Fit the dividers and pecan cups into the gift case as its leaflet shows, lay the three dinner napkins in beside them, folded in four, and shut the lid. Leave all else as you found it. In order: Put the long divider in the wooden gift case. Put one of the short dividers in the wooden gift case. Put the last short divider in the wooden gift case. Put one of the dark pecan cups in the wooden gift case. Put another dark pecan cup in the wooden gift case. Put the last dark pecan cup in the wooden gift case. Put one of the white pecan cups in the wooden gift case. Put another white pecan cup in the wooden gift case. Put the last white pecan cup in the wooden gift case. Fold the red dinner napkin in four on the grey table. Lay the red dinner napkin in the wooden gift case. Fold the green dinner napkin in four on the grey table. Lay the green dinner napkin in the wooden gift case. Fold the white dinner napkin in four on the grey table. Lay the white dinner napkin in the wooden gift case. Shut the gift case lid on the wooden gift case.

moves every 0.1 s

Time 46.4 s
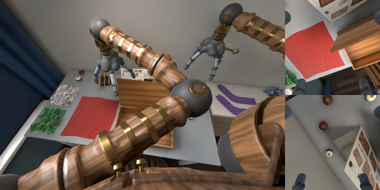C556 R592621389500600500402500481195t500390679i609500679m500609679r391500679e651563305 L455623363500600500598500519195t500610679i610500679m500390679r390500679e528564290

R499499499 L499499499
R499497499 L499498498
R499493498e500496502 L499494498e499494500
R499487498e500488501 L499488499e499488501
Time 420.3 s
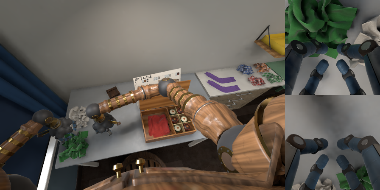C556 R432702315501600500417500445033t500474679i525500679m500526678r474500679e531622345 L368703306500600500403500523032t500526679i526500679m500474679r474500679e338613208

R485503504501517501500 L478497499500483500500
R485502504501517501500 L480497499500484500500
R487502504500515501500 L481496499500485501500
R489502504500513501500 L482496499500486501500
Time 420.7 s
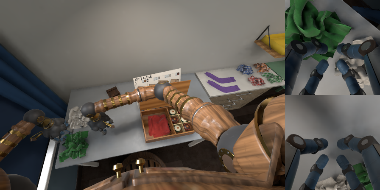C556 R425703317500600500406500467033t500474679i525500679m500526678r474500679e526625342 L358702306500600500400500498032t500526679i526500679m500474679r474500679e339614205

R491501502501511500500 L486497499500488500500
R492500502501509500500 L489498499500491500500
R495500501500506501500 L493498499501494501500
R498500500500504501500 L496498499500497501500
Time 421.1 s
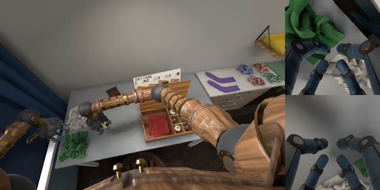C556 R421704318501600500402501480033t500474679i525500679m500526678r474500679e523627340 L353702306500600500401500484032t500526679i526500679m500474679r474500679e341615203

R500500500
L501499500500500500500
hold
hold
Lt500501500r499500500
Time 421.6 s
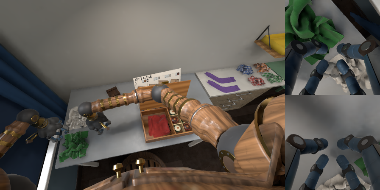C556 R421704319500600500402500482033t500474679i525500679m500526678r474500679e523627339 L352702306500600500402500482032t500526679i526500679m500474679r474500679e340615204

Lt500512504i517500506m500488504r483500506
Lt500538508i556500508m500461508r444500508
Lt500560505i596500491m500435504r404500492
Lt500558498i594500475m500433496r406500475
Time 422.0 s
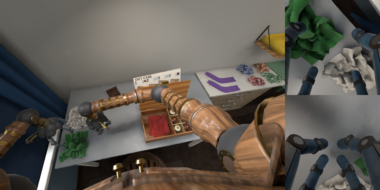C556 R421704319500600500402500482033t500474679i525500679m500526678r474500679e523627339 L352702306500600500402500483132t500576687i600500683m500424687r399500684e340615204

Lt500544492i562500473m500453492r439500472
Lt500525493r474500483
Li511500491r488500491
hold
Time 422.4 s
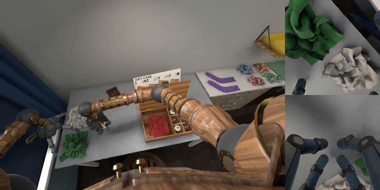C556 R421704319500600500402500482033t500474679i525500679m500526678r474500679e523627339 L352702306500600500402500483195t500610679i643500660m500391679r357500660e340615204

Li503500497
Rt500492503i513500504m500508503r488500504 Lt500499500r499500499
Rt500467508i544500508m500533508r460500509 Lt500499500
Rt500445507i587500498m500561505r417500499
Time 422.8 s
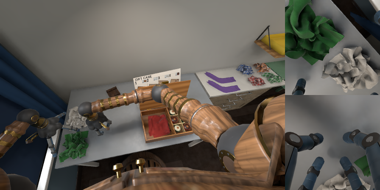C556 R421704319500600500402500482057t500461683i542501684m500538683r459500684e523627339 L352702306500600500402500483195t500610679i646500658m500390679r354500658e340615204

Rt500441499i598499478m500567498r402500479
Rt500452492i568499475m501551492r425500472
Rt500471492i530500483
Ri516500488r484500488
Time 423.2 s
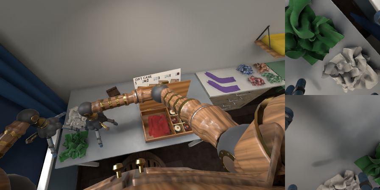C556 R421704319500600500402500482195t500392679i637500665m500607679r359500662e523627339 L352702306500600500402500483195t500610679i646500657m500390679r354500657e340615204

Ri510500492m500504499r493500494
hold
hold
Rt500509500m500495500 L501499499t500496500m500504500
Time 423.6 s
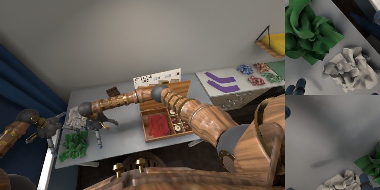C556 R421704319500600500402500482195t500390679i645500658m500610679r354500657e523627339 L352702306500600500402500483195t500610679i646500657m500390679r354500657e340615204

Rt500514500m500490500 L500499499t500490500m500509500
R500500499t500512500m500488500 L499499499t500488500m500511500
R499500499t500508500m500489500 L498498499t500490500m500511500
R498500499t500505500m500489500 L496498499t500493500m500511500
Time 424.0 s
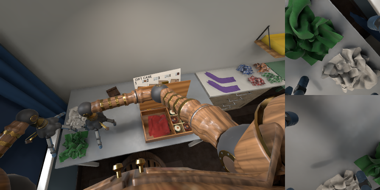C556 R420705319500600500402500482169t500406679i646500658m500595679r354500657e522627339 L351701306500600500402500483171t500595679i646500657m500405679r354500657e340614204

R497500500t500504500m500489500 L495498499t500495500m500511500
R496500500t500505500m500489500 L494497499t500495500m500511500
R496501499t500507500m500489500e492496500 L494497499t500494500m500511500
R495501499t500508500m500489500 L494498499t500493500m500511500
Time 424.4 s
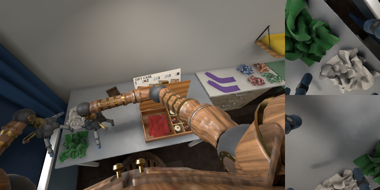C556 R418705319500600500402500482147t500414679i646500658m500581679r354500657e520626339 L348701306500600500402500483150t500588679i646500657m500419679r354500657e340613203

R494501500t500508500m500489500 L493498499t500492500m500511500
R494501500t500508500m500488500 L493497499t500492500m500511500
R494501500t500507500m500488500 L494497499t500492500m500511500
R493501499t500508500m500488500 L494498499t500492500m500512500
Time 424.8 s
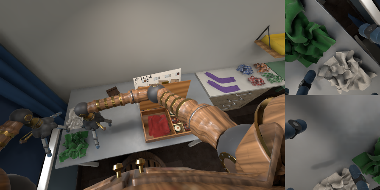C556 R415706319500600500402500482123t500424679i646500658m500566679r354500657e517626338 L344700306500600500402500482126t500577679i646500657m500432679r354500657e339612203

R493501499t500508500m500488500 L494498499t500492500m500512500
R494501499t500509500m500488500 L494497499t500492500m500512500
R494501499t500511500m500488500 L494497499t500490500m500513500
R494502499t500512500m500487500 L493497498t500488500m500513500
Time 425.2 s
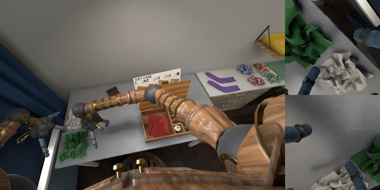C556 R411707319500600500402500482096t500436679i646500658m500552679r354500657e514625337 L341700306500600500402500483099t500566679i646500657m500447679r354500657e339611203

R493502499t500512500m500487500 L493498498t500488500m500513500
R493501498t500512500m500487500 L493498499t500487500m500513500
R493501498t500512500m500487500 L494497499501499501500t500487500m500513500
R493501498t500512500m500487500 L494497498t500487499m500514499
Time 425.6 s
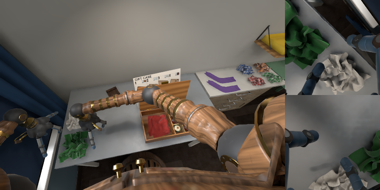C556 R408708318500600500402500482068t500450679i646500658m500538679r354500657e510625335 L338699306500600500402500482070t500551679i646500657m500461680r354500657e338610202

R493502498t500512500m500487499 L496498498t500487499m500513499
R493502498t500512500m500493499 L497499498t500488500m500506500
R493501497t500512500m500495500 L498499498500500500500t500489500m500505500
R494501497t500512500 Lt500489500
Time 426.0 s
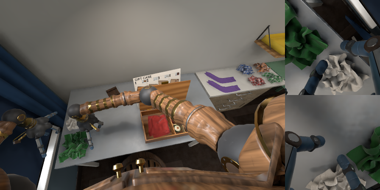C556 R404709317500600500402500482039t500468679i646500658m500526679r354500657e506624333 L337699305500600500402500482041t500533679i646500657m500473679r354500657e338610201

R494502497t500502499m500495499r501500501 Lt500499499m500505498r501500501
R493502498t500505497i496500504m500489495r505500504 Lt500496497i496500503m500510495r504500503
R493501498t500502500i501500500m500499500r500500501 Lt500496500i501500500m500499500r501500500
R493501498t500506499i498500501m500496498r501500501 Lt500498502i501500499r499500499
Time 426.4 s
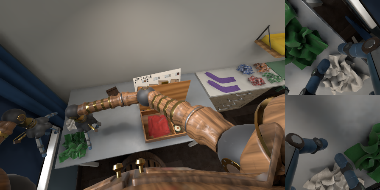C556 R400710317500600500402500482027t500474678i645500659m500520677r356500659e503624331 L337699305500600500402500482030t500528678i645500658m500478677r356500659e338610202

R493502497t500509497i496500503m500491495r506500505e490495497 Lt500499502
R493502497t500501501i503500497m500504501r498500499 Lt500499499m500503499
R494501498i503500497 Lt500493496i495500504m500511495r506500505
R493501497i503500497m500509504 Lt500498499i500500501m500502499r500500501
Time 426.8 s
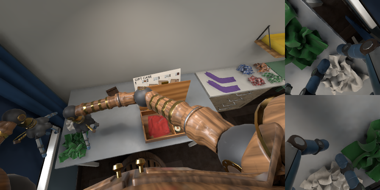C556 R397712316500600500402500482026t500476678i640500663m500522678r355500659e499623330 L337699305500600500402500482023t500524676i643500659m500481676r357500660e338610202

R493502497i503500497 Lt500496499i497500503m500503498r503500503
R493501498i507500494 Lt500494498i493500505m500506497r507500506
R493501498 Li492500506m500508496r508500506
R493501497 Lt500505503i505500496m500492504r496500496
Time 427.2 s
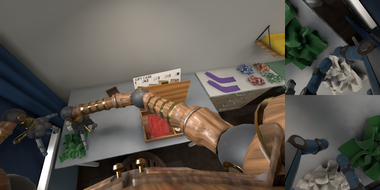C556 R394713316500600500402500482029t500475679i642500661m500524679r354500658e495622328 L337699305500600500402500482013t500519675i638500664m500485673r362500665e338610202

R493501498i505500496 Lt500507504i508500494
R493501498
R493502497i502500498
R493502497 Li501500499
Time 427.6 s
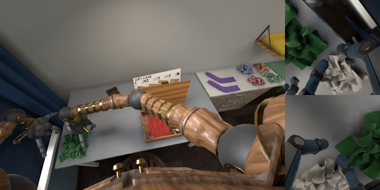C556 R390714315500600500402500482029t500475679i646500658m500524679r354500658e492621325 L337699305500600500402500482031t500526679i645500658m500475678r355500658e338610202

R493501497
R493501498
R494501498
R494501497
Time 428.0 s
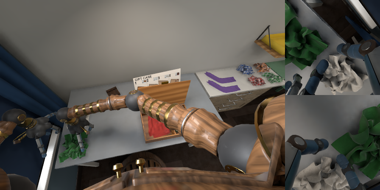C556 R387715315500600500402500482029t500475679i646500657m500524679r354500658e488621323 L337699305500600500402500482031t500526679i646500658m500475679r355500658e338610202

R493502498
R493502497
R493501497
R493501498
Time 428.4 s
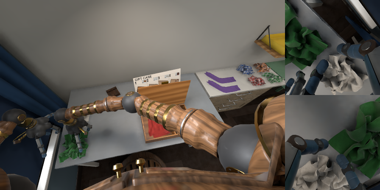C556 R383716315500600500402500482029t500475679i646500657m500524679r354500658e485620320 L337699305500600500402500482031t500526679i646500658m500475679r355500658e338610202

R493502497
R494502498
R494501498
R495500498
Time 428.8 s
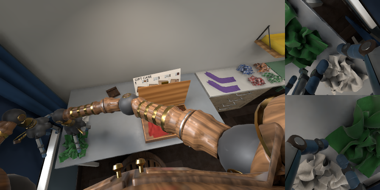C556 R380717314500600500402500482029t500475679i646500657m500524679r354500658e481619317 L337699305500600500402500482031t500526679i646500658m500475679r355500658e338610202

R495500497
R496501498
R497500498
R498499499
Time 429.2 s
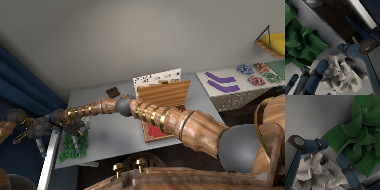C556 R378718314500600500402500482029t500475679i646500657m500524679r354500658e479618314 L337699305500600500402500482031t500526679i646500658m500475679r355500658e338610202

R498499498
R499500498
hold
R500499499
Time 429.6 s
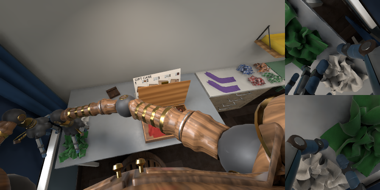C556 R377718314500600500402500482029t500475679i646500657m500524679r354500658e478618314 L337699305500600500402500482031t500526679i646500658m500475679r355500658e338610202

hold
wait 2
R501500499
R501502499
R501504499
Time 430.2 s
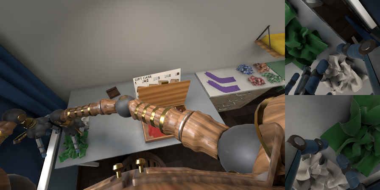C556 R377718314500600500402500482029t500475679i646500657m500524679r354500658e477618313 L337699305500600500402500482031t500526679i646500658m500475679r355500658e338610202

R501506498
R501508498
R502509499
R502509499
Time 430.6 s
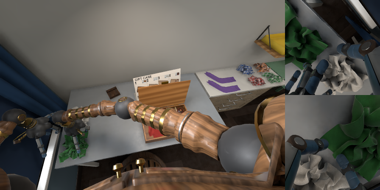C556 R377722314500600500402500482029t500475679i646500657m500524679r354500658e477619311 L337699305500600500402500482031t500526679i646500658m500475679r355500658e338610202

R502510498
R501509498
R501507499
R501504499
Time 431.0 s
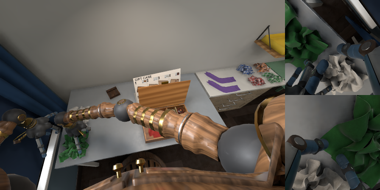C556 R377726314500600500402500482028t500475679i646500657m501523678r354500658e476620309 L337699305500600500402500482031t500526679i646500658m500475679r355500658e338610202

R502503499
R502503499m499503502
hold
Rm498504503
hold
Rt500502500m498502502
Rt500505500m499498502
